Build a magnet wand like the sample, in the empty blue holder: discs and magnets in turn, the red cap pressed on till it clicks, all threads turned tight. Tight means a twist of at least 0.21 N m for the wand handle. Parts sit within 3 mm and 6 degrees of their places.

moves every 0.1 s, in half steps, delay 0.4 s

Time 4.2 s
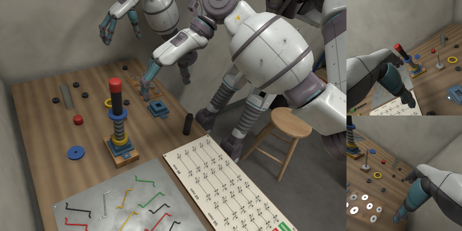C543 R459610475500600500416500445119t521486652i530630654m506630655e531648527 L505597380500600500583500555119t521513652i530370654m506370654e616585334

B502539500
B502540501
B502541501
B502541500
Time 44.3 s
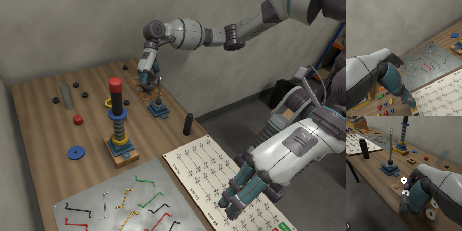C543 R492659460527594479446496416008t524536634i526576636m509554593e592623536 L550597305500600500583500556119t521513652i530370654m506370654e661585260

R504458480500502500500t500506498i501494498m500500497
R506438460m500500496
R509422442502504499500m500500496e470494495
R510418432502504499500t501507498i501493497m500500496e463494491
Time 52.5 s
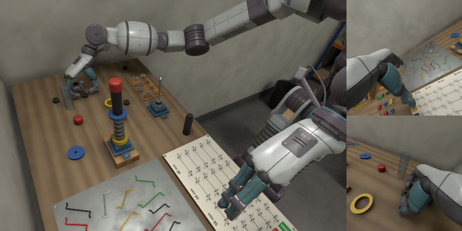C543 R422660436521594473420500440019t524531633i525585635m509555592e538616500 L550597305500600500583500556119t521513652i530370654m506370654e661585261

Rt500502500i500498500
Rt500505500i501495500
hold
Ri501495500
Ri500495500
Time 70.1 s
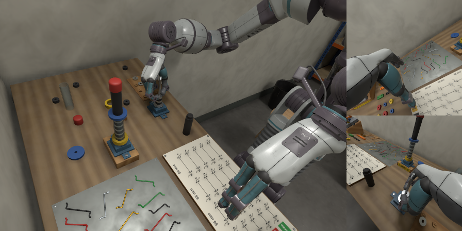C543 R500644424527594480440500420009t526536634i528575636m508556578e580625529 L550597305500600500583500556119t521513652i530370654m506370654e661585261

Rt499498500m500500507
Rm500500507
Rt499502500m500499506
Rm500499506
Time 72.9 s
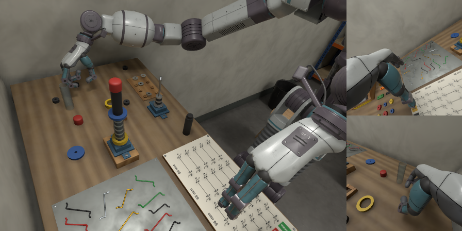C543 R421648438523594474425500434019t524531633i526586636m508555593e534610501 L550597305500600500583500556119t521513652i530370654m506370654e661585261

R464512479503504503500
hold
R500502500
hold
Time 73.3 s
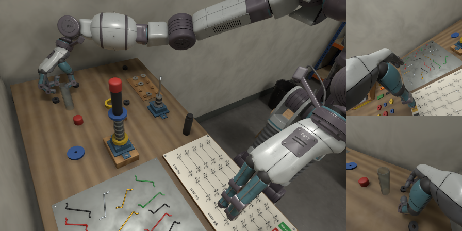C543 R401653431523593472422500438019t524531633i526586636m508555593e518600482 L550597305500600500583500556119t521513652i530370654m506370654e661585261

hold
hold
hold
hold
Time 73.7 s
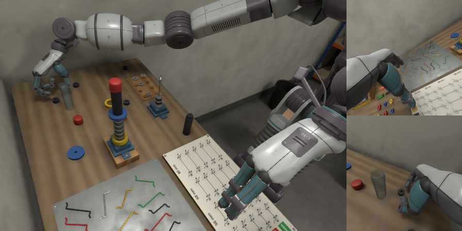C543 R397654429521594473421500439019t524531633i526586636m508555593e515596477 L550597305500600500583500556119t521513652i530370654m506370654e661585261

hold
R501508484
R498516470
R498524470
R498524485
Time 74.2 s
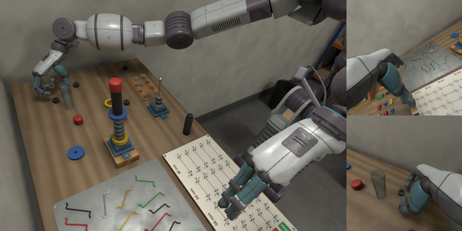C543 R396654429521594473421500439019t524531633i526586636m508555593e515596477 L550597305500600500583500556119t521513652i530370654m506370654e661585261

R502526494
R500524500
R499514502
hold
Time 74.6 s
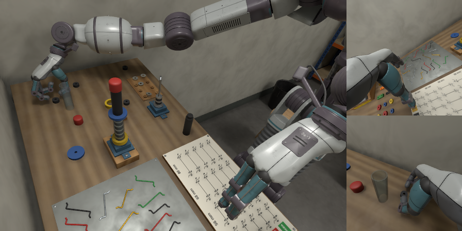C543 R396657424521594473421500439019t524531633i526586636m508555593e514596473 L550597305500600500583500556119t521513652i530370654m506370654e661585261

Ri499500500
hold
Rt500501500i500498500
Rt500504500i501495500
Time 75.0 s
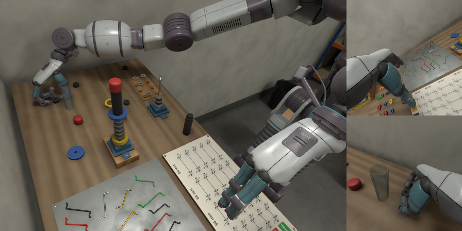C543 R396661424521594473421500439019t524531633i526586635m508555593e514596471 L550597305500600500583500556119t521513652i530370654m506370654e661585261

hold
Rt500504500i501495500
Ri500495500
Ri500495500
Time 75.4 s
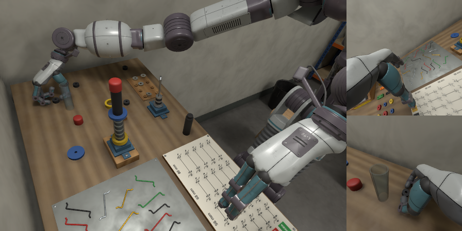C543 R396661424521594473421500439018t524532633i525584635m508555593e514596472 L550597305500600500583500556119t521513652i530370654m506370654e661585261

Rt500498500i500499500
Rt500501499i500498498m500500498
Rt500503498i501497497m500499496
Rt500504498
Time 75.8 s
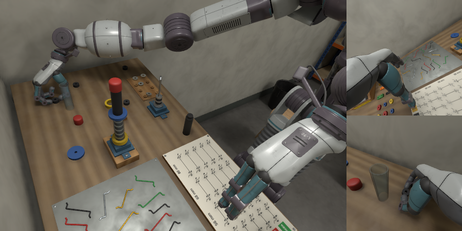C543 R396661424521594473421500439011t525535633i526579635m508555593e514596472 L550597305500600500583500556119t521513652i530370654m506370654e661585261

R500498500t500505499i501495499m500500496
R500490500m500500496
R503478503m500500496
R519458512500498500500i501494498m500500496
R539442524500496500500t501505499m500500496
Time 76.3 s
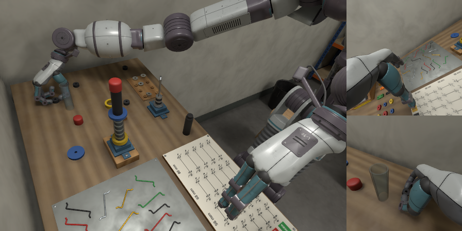C543 R396662424521594473421500439010t525536632i526578634m508554590e514596472 L550597305500600500583500556119t521513652i530370654m506370654e661585261

R558430536498494499500
R571424542498494499500t500505498m500501497
R582428539498494499500
R592436529499492498500
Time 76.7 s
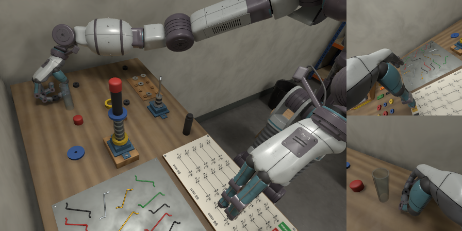C543 R398657425521594473421500439009t524536633i527577635m508554584e516598475 L550597305500600500583500556119t521513652i530370654m506370654e661585261

R600448515499490498500m500501498
R605456504499490498500
R610466495499490496500
R611470491499490496500
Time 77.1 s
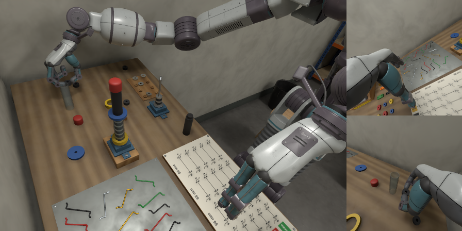C543 R412642432520594474423499436010t524536633i527577635m508555580e527606494 L550597305500600500583500556119t521513652i530370654m506370654e661585261

R612472489499490498500
R612472489499490498500
R612472489499490498500
R610472489499490496500
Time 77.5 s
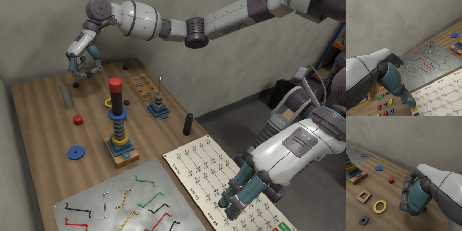C543 R431633434522595475426499432010t524536633i527577636m508556578e539611509 L550597305500600500583500556119t521513652i530370654m506370654e661585261

R610472489499490496500
R612472487499490498500
R612474487499490498500
R610474489499490498500e545512524
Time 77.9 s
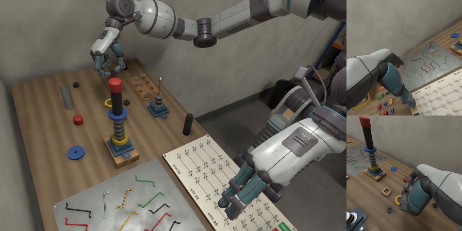C543 R454627432523594477431499428010t524536633i527577636m508556578e551614520 L550597305500600500583500556119t521513652i530370654m506370654e661585261

R594476492499490498500e537510517
R575482493501492498500e528508512
R543488496
hold
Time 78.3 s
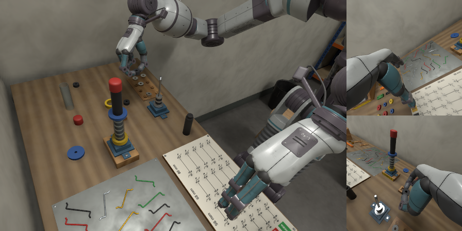C543 R480621429525594478436499423010t524536633i527577636m508556578e561616527 L550597305500600500583500556119t521513652i530370654m506370654e661585261

R500500500
hold
R500500500499500498500
hold
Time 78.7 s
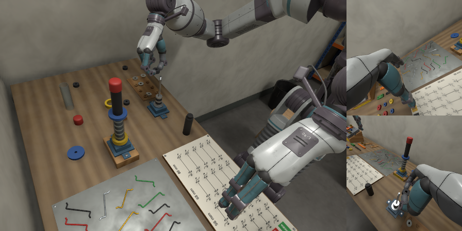C543 R496617427526594480440499420010t524536633i527577636m508556578e568618530 L550597305500600500583500556119t521513652i530370654m506370654e661585260

hold
hold
R514504489501500504500
R526510483502500507500
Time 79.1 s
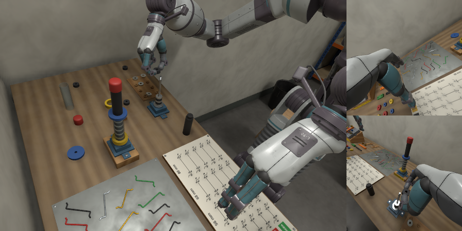C543 R496617427527594480440500420010t524536633i527577636m508556578e568618530 L550597305500600500583500556119t521513652i530370654m506370654e661585260

R523514486500500506500
R510514495
R502518499
R500526500
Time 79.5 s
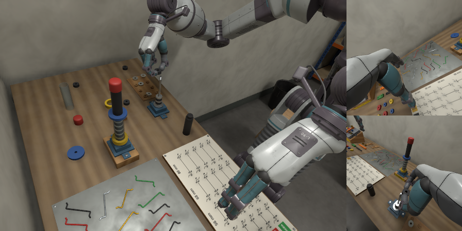C543 R497617426526594479440499420010t524536633i527577636m508556578e568619530 L550597305500600500583500556119t521513652i530370654m506370654e661585260

R500550500t501505499
R500570500
R500580500
R499574502e536522490
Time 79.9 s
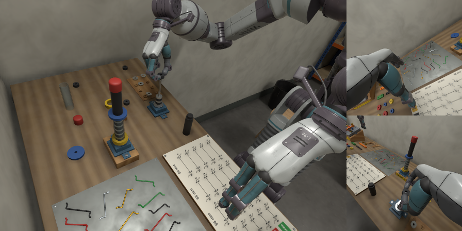C543 R500621425524595479440498420010t524536633i527577636m508556578e572620530 L550597305500600500583500556119t521513652i530370654m506370654e661585260

R499560502
R500540500
R500520500
hold
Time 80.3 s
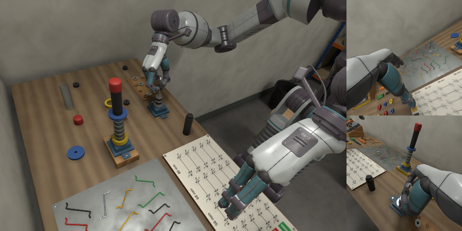C543 R500635425524595480440498420010t525536633i527577636m508556578e578624529 L550597305500600500583500556119t521513652i530370654m506370654e661585260

hold
hold
Rt501504499i501495498
Rt500501500i500498500
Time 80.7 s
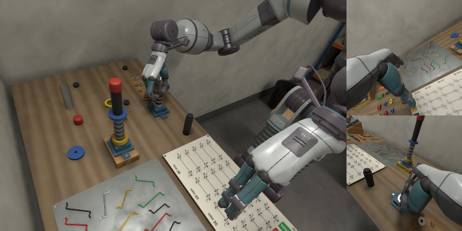C543 R500643425524595479440498420010t525536633i527577636m508556578e583627528 L550597305500600500583500556119t521513652i530370654m506370654e661585261

Rt500499500i500501500
hold
Ri500501499
Rt500499500i500501500
Rt500496500i500503500
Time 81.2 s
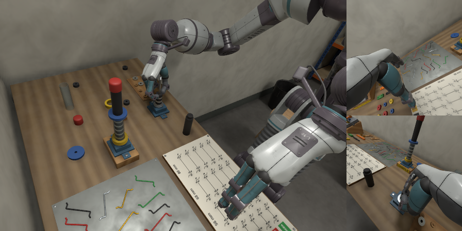C543 R500642425524595480440498420011t525536633i527578636m508556578e582627528 L550597305500600500583500556119t521513652i530370654m506370654e661585261

Rt500493500i499507499m500499504
Rt500496500i499506499m500498508
Rt499500500i499503500m500498509
Rm500500509
